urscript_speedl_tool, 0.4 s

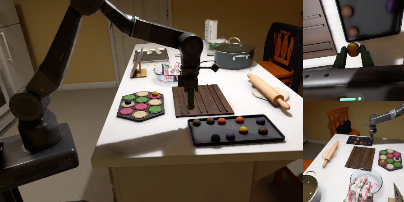R 118 408 827, 0 100 0, -10 0 -100, 30. Base. Camera 503, -3 42 91, 100 7 0

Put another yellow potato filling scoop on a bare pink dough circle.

speedl(in_tool([-0.225, -0.088, -0.013, 0.00, 0.00, 0.00]), a=5)
rq_move(186)
set_base([0.000, 0.000, 0.000])
